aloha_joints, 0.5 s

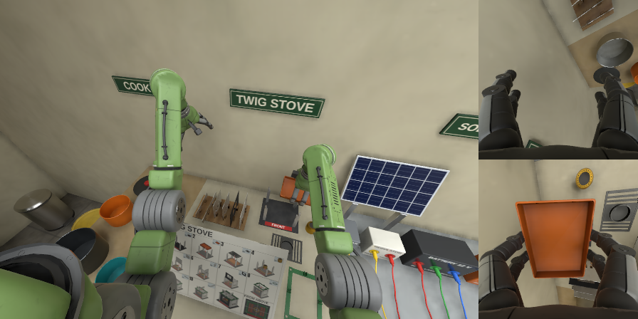R joints -6 -1 82 31 40 -119 -125, 611 -148 220, 25 2 -97, -95 16 -25, 92, tips 18 -56 147, 18 53 147, -18 53 147, -18 -55 146. L joints 10 21 76 41 58 -145 10, 641 295 429, 45 8 -89, -71 64 -30, 126, tips 18 74 147, 18 -74 147, -18 -74 147, -18 74 147. Torso joints 821. Base. Camera 116 15 814, 73 13 -67, 18 -98 0
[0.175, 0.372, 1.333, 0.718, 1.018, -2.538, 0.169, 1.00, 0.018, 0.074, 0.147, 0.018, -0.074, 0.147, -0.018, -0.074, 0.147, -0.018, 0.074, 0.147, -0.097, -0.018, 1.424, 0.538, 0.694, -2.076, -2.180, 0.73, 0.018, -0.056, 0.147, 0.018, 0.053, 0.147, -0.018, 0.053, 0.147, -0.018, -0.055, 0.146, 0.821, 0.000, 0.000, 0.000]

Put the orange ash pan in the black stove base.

[0.176, 0.365, 1.342, 0.718, 1.023, -2.543, 0.173, 1.00, 0.018, 0.074, 0.147, 0.018, -0.074, 0.147, -0.018, -0.074, 0.147, -0.018, 0.074, 0.147, -0.168, 0.381, 1.086, 0.255, 0.728, -2.114, -2.173, 0.61, 0.018, -0.039, 0.147, 0.018, 0.027, 0.145, -0.018, 0.027, 0.145, -0.018, -0.027, 0.145, 0.821, 0.000, 0.000, 0.000]
